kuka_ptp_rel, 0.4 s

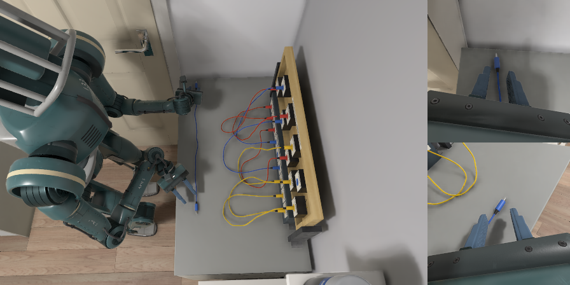R joints 13 16 -59 109 -34 -112 -86, 381 -155 41, 54 -58 -61, -74 -67 -2, 41. L joints 1 -1 -9 104 -54 -96 -104, 402 336 43, 17 78 -60, 98 -21 0, 30. Torso joints 426. Base. Camera 499 -473 1173, -1 43 -90, 100 -3 -3

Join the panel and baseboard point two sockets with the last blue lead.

R: PTP_REL {A1 -2.28, A2 0.11, A3 5.38, A4 -1.35, A5 -1.11, A6 5.08, A7 -2.79}
L: PTP_REL {A1 0.06, A2 1.87, A3 2.30, A4 -1.34, A5 2.34, A6 2.39, A7 0.14}
